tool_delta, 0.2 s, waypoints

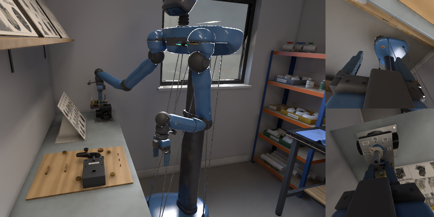R -529 491 1806, 0 100 0, 31 0 -95, 33. L 14 587 986, 0 100 0, -54 0 84, 94. Base. Camera 1541, 1 30 95, 100 -4 0

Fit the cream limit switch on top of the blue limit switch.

R500500503500500500468 L500500500 B500500500
